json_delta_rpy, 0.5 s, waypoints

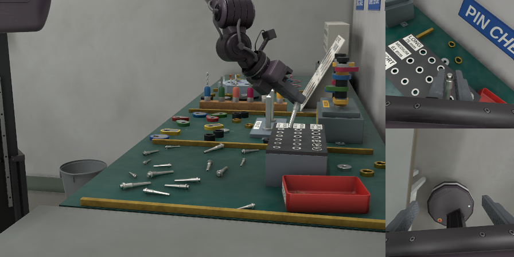R 404 -215 1004, 0 0 -100, -41 -91 0, 110. L 463 619 1101, 23 75 -62, 97 -13 21, 17. Base. Camera 1348 -226 1311, -83 51 -23, 53 85 -1

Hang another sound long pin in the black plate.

{"right": {"position": {"x": -0.2, "y": 0.0, "z": 0.1}}, "left": {"position": {"x": 34.2, "y": 42.0, "z": -10.2}, "rotation": {"roll": 18.8, "pitch": 7.3, "yaw": -3.4}, "grip": 0.00}, "base": {"forward": 0.0, "left": 0.1, "turn_left": 0.0}}
